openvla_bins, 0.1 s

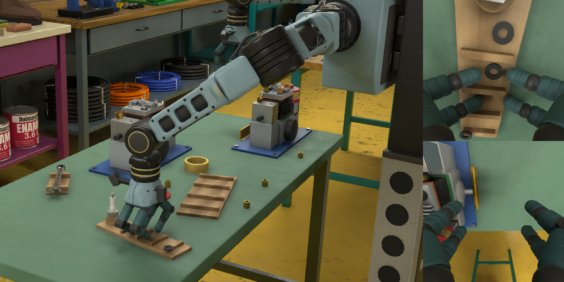R 71 -219 2034, -3 94 33, -89 -18 43, 75, tips 19 -45 131, 19 46 131, -19 46 131, -19 -45 131. L -139 201 1414, -3 95 32, 52 -26 82, 24, tips 19 20 109, 19 -20 109, -19 -20 109, -19 20 109. Base. Camera 648, 3 -95 -32

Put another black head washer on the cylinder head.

128 128 128 128 128 128 169 128 128 128 128 128 128 128 128 128 128 128 128 128 128 128 128 128 128 31 128 128 128 128 128 128 128 128 128 128 128 128 128 128 128
